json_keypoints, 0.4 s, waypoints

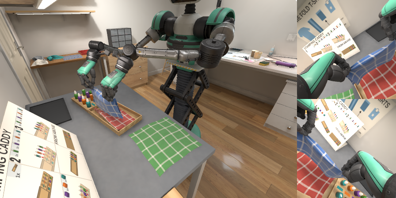R 659 -160 183, 0 5 -100, 97 24 1, 0, tips 15 39 123, 23 46 124, 7 49 123, -10 43 56, -22 42 51. L 643 35 187, 2 -5 -100, -100 3 -2, 0, tips 15 -48 121, 22 -52 125, 5 -51 123, -10 -43 56, -22 -42 51. Base. Camera 882 557 512, -57 -63 -52, -74 68 -2
{"right": {"points": [658.7, -165.7, 302.7, 649.3, -162.5, 182.7, 668.7, -157.6, 183.0], "thumb": [14.7, 38.7, 123.1], "index": [23.2, 46.2, 124.3], "middle": [7.5, 49.0, 123.2], "ring": [-10.4, 42.7, 55.8], "little": [-21.9, 42.0, 50.8]}, "left": {"points": [640.3, 41.5, 307.2, 632.8, 35.2, 187.2, 652.8, 34.6, 187.7], "thumb": [14.8, -47.6, 120.8], "index": [22.3, -51.6, 124.7], "middle": [4.5, -50.9, 123.5], "ring": [-10.3, -43.3, 55.9], "little": [-22.1, -42.1, 51.2]}, "base": [0.0, 0.0, 0.000]}

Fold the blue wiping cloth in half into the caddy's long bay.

{"right": {"points": [626.0, -169.7, 302.8, 616.2, -166.4, 182.8, 635.6, -161.6, 183.0], "thumb": [18.7, 67.0, 108.4], "index": [18.4, 32.3, 117.4], "middle": [4.8, 38.3, 117.3], "ring": [-10.6, 43.0, 55.7], "little": [-21.5, 42.0, 50.7]}, "left": {"points": [607.6, 38.0, 307.8, 599.6, 32.1, 187.8, 619.6, 31.1, 188.2], "thumb": [18.7, -63.8, 111.9], "index": [20.0, -39.4, 119.2], "middle": [5.6, -42.4, 118.1], "ring": [-10.4, -43.5, 55.5], "little": [-21.7, -42.1, 51.3]}, "base": [-0.1, 0.1, -0.001]}
